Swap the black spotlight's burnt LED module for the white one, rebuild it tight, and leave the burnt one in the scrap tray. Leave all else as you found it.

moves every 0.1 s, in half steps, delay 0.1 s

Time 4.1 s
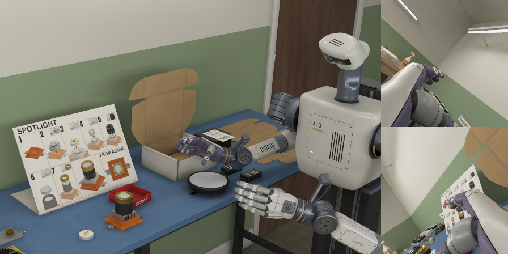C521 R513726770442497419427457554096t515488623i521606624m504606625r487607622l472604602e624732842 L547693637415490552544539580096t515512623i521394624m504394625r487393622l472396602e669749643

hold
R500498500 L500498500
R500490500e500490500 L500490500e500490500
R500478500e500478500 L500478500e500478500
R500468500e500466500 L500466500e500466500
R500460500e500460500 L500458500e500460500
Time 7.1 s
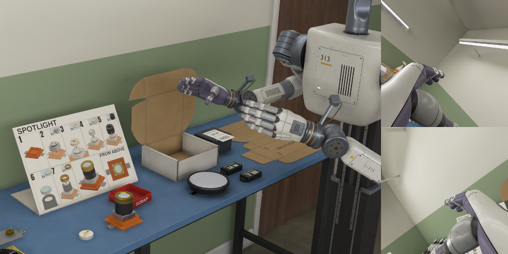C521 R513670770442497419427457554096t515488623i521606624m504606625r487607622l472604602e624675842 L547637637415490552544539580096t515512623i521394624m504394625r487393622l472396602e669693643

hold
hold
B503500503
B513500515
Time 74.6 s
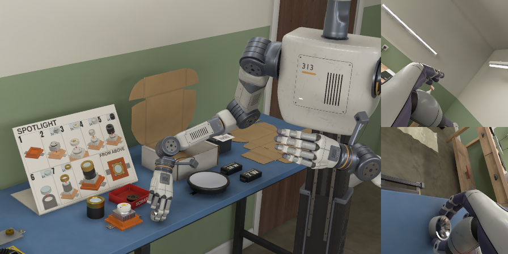C521 R485762722473596496516500401042t515518624i524575626m506575625r490540566l479539559e557693789 L558636587404490525519539590096t515512623i521394624m504394625r487393622l472396602e673692628

Rt501500500i500494500m500495500
Ri500499500m501500500
Rt501506499i499499499m500499499r500500499
Rt500512498i499498499m500498499r500500497l500500498
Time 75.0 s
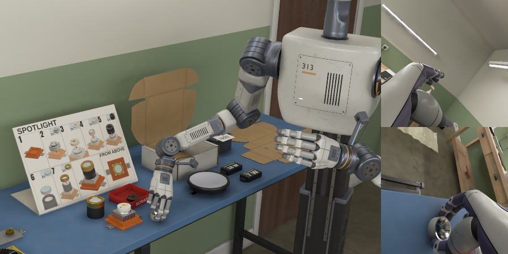C521 R485762722473596496516500401040t515516625i524571626m506572625r490540566l479539559e557693789 L558636587404490525519539590096t515512623i521394624m504394625r487393622l472396602e673692628

Rt500514498i499495499m500495499
Rt500512498m500495499r500500497l501500497
Ri499493499m500494498r500500497
Rm500493498l501501498
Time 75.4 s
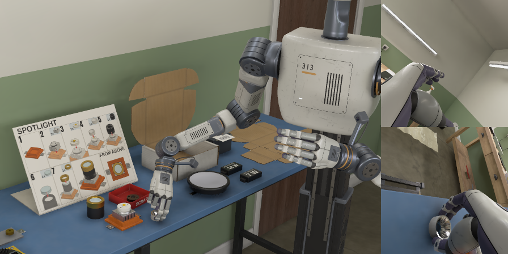C521 R485762722473596496516500401038t515520624i524572625m506573625r490540563l479539557e557693789 L558636587404490525519539590096t515512623i521394624m504394625r487393622l472396602e673692628

Rr500500497l500500498
hold
R500496500m500494499r500501497l500500498
R500480500
R498458500i500494499r500501497l500501498
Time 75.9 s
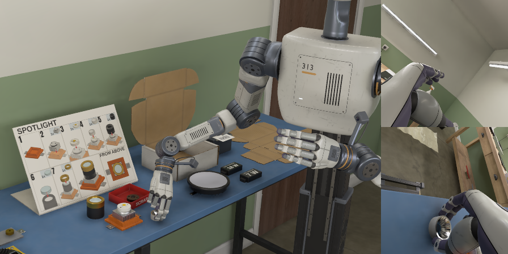C521 R485762722473596496516500401038t515519624i524572625m506572625r490540560l479539554e557693789 L558636587404490525519539590096t515512623i521394624m504394625r487393622l472396602e673692628

R488434496e492488515
R471420492e474490513
R444424484500498500500r500501499l500501499
R420438479500496500500
